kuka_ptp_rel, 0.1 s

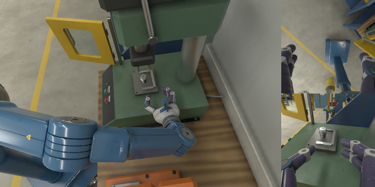R joints 122 69 61 35 -79 -44, 532 -512 204, 55 77 -32, 83 -56 7, 51, tips 0 -35 145, 12 33 146, -12 34 146. L joints 162 0 82 0 -79 90, 546 225 460, 0 0 -100, 0 -100 0, 126, tips 0 75 145, 12 -74 147, -12 -74 147. Torso joints 794. Camera 237 -724 817, 36 38 -85, 61 -78 -8

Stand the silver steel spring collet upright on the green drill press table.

R: PTP_REL {A1 -0.46, A2 -0.16, A3 -0.65, A4 0.36, A5 -0.56, A6 0.06}
R: GRIP(51.7)
L: PTP_REL {A1 0.06, A2 0.00, A3 0.07, A4 0.00, A5 0.02, A6 0.00}
